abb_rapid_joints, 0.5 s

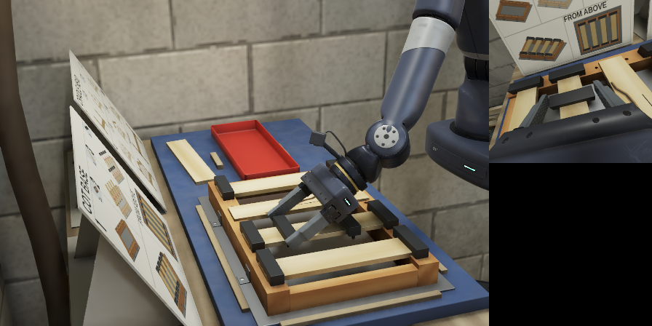R joints -29 57 82 75 -30 129, 672 214 84, 82 -10 -56, -12 -99 0, 88. Torso joints 471. Base. Camera 1081 1092 617, -33 -86 -39, -93 38 -4
MoveAbsJ [-28.8,56.7,81.7,74.9,-30.0,129.0], vmax, fine, tool0;
g_MoveTo 87.9;
Set_torso [471.4];
Set_base [0.0,0.0,0.0];

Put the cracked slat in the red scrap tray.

MoveAbsJ [-28.8,55.0,81.8,77.8,-29.6,125.7], vmax, fine, tool0;
